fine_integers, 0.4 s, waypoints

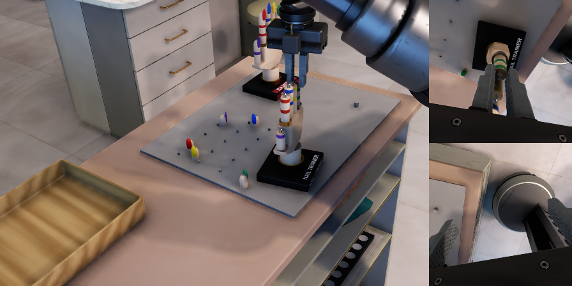R 400 -221 261, 0 0 -100, -68 -73 0, 110. L 415 259 218, 0 0 -100, -83 -56 0, 14. Camera -331 851 708, 74 -38 -56, -51 -86 -8
39968,-22078,26066,-29239,11463,-4,11000,41530,25950,21784,-27702,14730,38,1424

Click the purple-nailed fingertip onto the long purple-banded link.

39970,-22053,26038,-29244,11462,-1,11000,41737,26095,24256,-27740,14672,49,1424
